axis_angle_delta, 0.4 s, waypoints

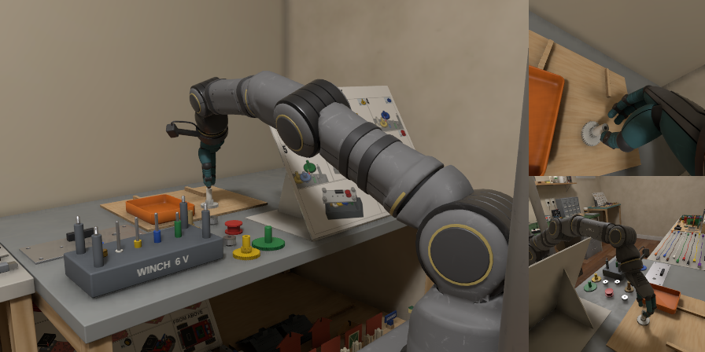R 691 -86 64, 0 0 -100, 79 -61 0, 21, tips 13 22 104, 20 56 105, 5 56 105. Base. Camera -160 508 290, 73 -65 -20, -67 -75 -1

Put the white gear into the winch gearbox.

position: 0.0 0.0 -1.7; rotation: -0.24 -0.84 0.48 0.1; gripper: 2.2; thumb: 0.0 0.1 0.0; index: 0.0 -0.1 0.0; middle: 0.0 -0.1 0.0
base: 0.0 0.0 0.0
